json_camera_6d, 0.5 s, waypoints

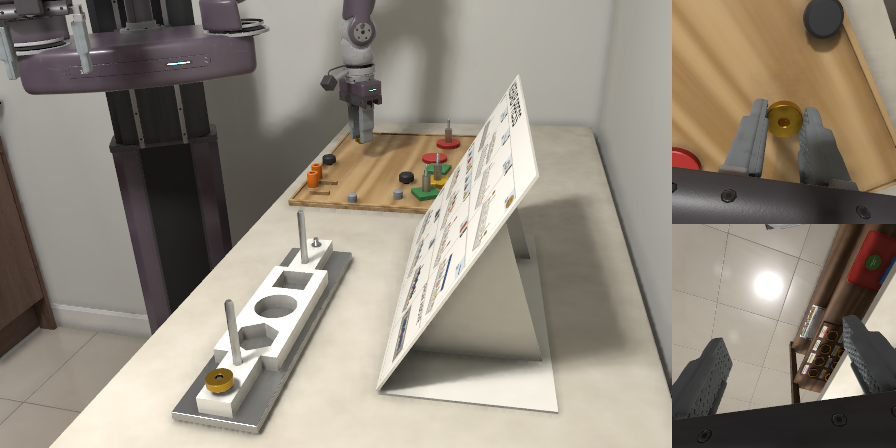R -429 -236 923, 5 90 42, 97 -14 18, 94. L 57 -198 1359, 5 90 43, -52 -35 78, 29. Base. Camera 465, -6 -90 -42
{"right": {"position": [-0.429, -0.236, 0.923], "rotation": [-0.218, -0.403, 0.889, 0.975, -0.139, 0.176], "gripper": 0.094}, "left": {"position": [0.057, -0.198, 1.359], "rotation": [-0.853, 0.268, -0.449, -0.520, -0.346, 0.781], "gripper": 0.029}, "base": [0.000, 0.000, 0.000]}

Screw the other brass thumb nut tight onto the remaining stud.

{"right": {"position": [-0.430, -0.235, 0.923], "rotation": [-0.218, -0.404, 0.888, 0.974, -0.140, 0.176], "gripper": 0.094}, "left": {"position": [0.054, -0.135, 1.165], "rotation": [-0.965, 0.161, -0.207, -0.255, -0.395, 0.882], "gripper": 0.000}, "base": [0.000, 0.000, 0.000]}
